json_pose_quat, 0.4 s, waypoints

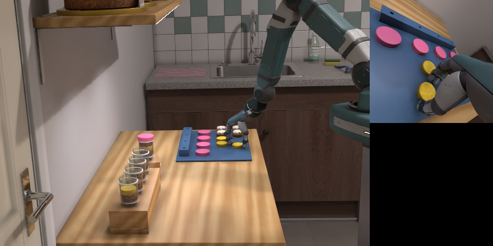R 254 -468 26, 0 0 -100, 35 -94 0, 49, tips 15 15 124, 21 78 125, 4 79 125. Base. Camera 1238 1236 643, -40 -88 -26, -91 42 -3
{"arm": {"position": [0.254, -0.468, 0.026], "rotation": [0.001, 0.984, 0.180, 0.001], "gripper": 0.049, "thumb": [0.015, 0.015, 0.124], "index": [0.021, 0.078, 0.125], "middle": [0.004, 0.079, 0.125]}, "base": [0.000, 0.000, 0.000]}

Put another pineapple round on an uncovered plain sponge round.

{"arm": {"position": [0.254, -0.468, 0.024], "rotation": [0.002, 0.984, 0.179, 0.000], "gripper": 0.039, "thumb": [0.015, 0.021, 0.124], "index": [0.021, 0.073, 0.125], "middle": [0.004, 0.071, 0.125]}}
